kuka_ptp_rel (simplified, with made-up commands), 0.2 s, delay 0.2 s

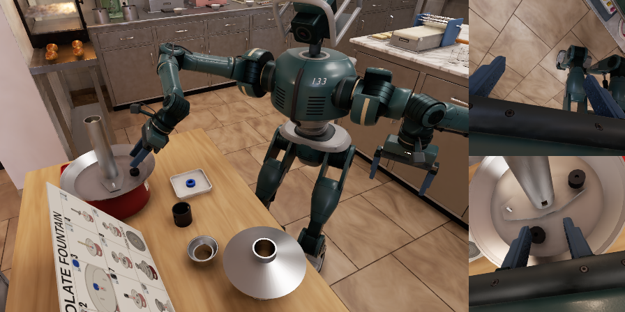R joints 113 45 -115 100 -121 82 96, 585 -316 153, 55 -45 -71, -63 -78 0, 46. L joints 147 93 -124 133 -76 108 -137, 279 359 150, 0 0 -100, 0 -100 0, 110. Torso joints 291. Base. Camera 1003 349 668, -66 -47 -58, -56 83 -2

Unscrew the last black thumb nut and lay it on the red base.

R: PTP_REL {A1 0.23, A2 6.47, A3 0.04, A4 -0.30, A5 0.25, A6 -7.24, A7 -11.04}
L: PTP_REL {A1 0.01, A2 -0.03, A3 0.01, A4 0.03, A5 0.03, A6 0.00, A7 0.06}
